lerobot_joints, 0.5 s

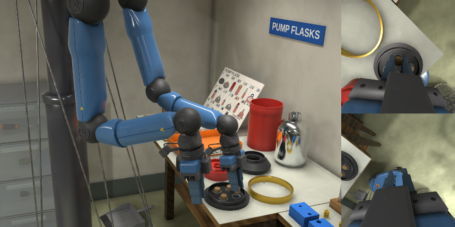R joints 16 -7 117 1 -100 -7, 411 -304 165, 17 -3 -98, -15 -99 0, 24. L joints -28 15 70 1 -70 -3, 519 -19 51, 22 -13 -97, -51 -86 0, 21. Torso joints 738. Base. Camera 499 -1236 735, -17 93 -33, 98 19 2
{"right_j1.pos": 15.7, "right_j2.pos": -7.0, "right_j3.pos": 117.3, "right_j4.pos": 1.2, "right_j5.pos": -100.3, "right_j6.pos": -7.0, "right_grip.pos": 25, "left_j1.pos": -27.8, "left_j2.pos": 14.6, "left_j3.pos": 70.2, "left_j4.pos": 0.6, "left_j5.pos": -69.8, "left_j6.pos": -2.7, "left_grip.pos": 22, "t1.pos": 737.6, "forward.pos": 0.0, "left.pos": 0.0, "turn_left.pos": 0.0}

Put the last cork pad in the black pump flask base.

{"right_j1.pos": 15.7, "right_j2.pos": -7.0, "right_j3.pos": 117.3, "right_j4.pos": 1.2, "right_j5.pos": -100.3, "right_j6.pos": -7.0, "right_grip.pos": 25, "left_j1.pos": -27.9, "left_j2.pos": 15.1, "left_j3.pos": 67.3, "left_j4.pos": 0.6, "left_j5.pos": -67.4, "left_j6.pos": -2.7, "left_grip.pos": 16, "t1.pos": 737.6, "forward.pos": 0.0, "left.pos": 0.1, "turn_left.pos": 0.0}
